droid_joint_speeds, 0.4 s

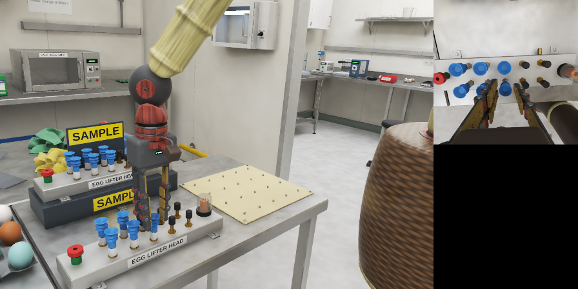R joints -51 39 33 74 0 35 47, 426 499 946, -1 -1 -100, 7 -100 1, 35. Torso joints 411. Base. Camera -159 793 1319, 75 -59 -31, -60 -80 5

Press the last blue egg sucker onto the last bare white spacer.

[-0.01, -0.22, -0.04, 0.12, 0.00, 0.12, 0.01, 0.43, 0.000, 0.000, 0.000, 0.000]
